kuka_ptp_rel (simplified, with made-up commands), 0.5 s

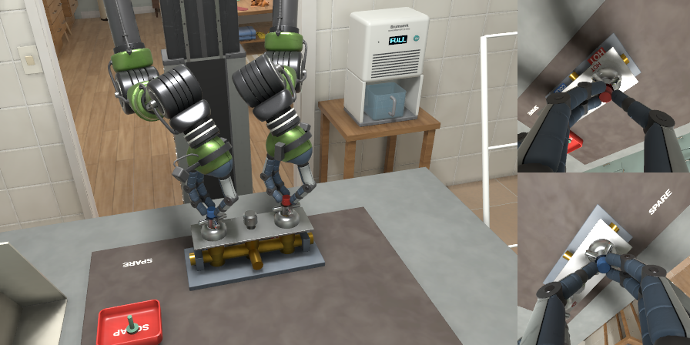R joints -13 16 99 18 -83 151, 576 -76 161, -5 -5 -100, -71 -70 7, 9, tips 0 -16 145, 12 11 146, -12 10 146. L joints -22 19 94 -33 -96 -122, 574 74 161, -5 -5 -100, 71 70 -7, 9, tips 0 18 144, 12 -6 145, -12 -9 145. Torso joints 790. Base. Camera 1346 -131 693, -84 17 -51, 22 98 -4

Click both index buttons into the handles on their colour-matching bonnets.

R: PTP_REL {A1 0.16, A2 -0.20, A3 -1.66, A4 0.18, A5 1.64, A6 -0.69}
R: GRIP(0.0)
R: SET_thumb({thumb_x 0.0, thumb_y 5.1, thumb_z -3.0})
R: SET_index({index_x 0.0, index_y -4.0, index_z -2.0})
R: SET_middle({middle_x 0.0, middle_y -4.1, middle_z -2.0})
L: PTP_REL {A1 0.08, A2 -0.20, A3 -1.54, A4 0.13, A5 1.43, A6 0.84}
L: GRIP(0.0)
L: SET_thumb({thumb_x 0.0, thumb_y -6.3, thumb_z -2.2})
L: SET_index({index_x 0.0, index_y 4.1, index_z -2.0})
L: SET_middle({middle_x 0.0, middle_y 5.5, middle_z -2.4})
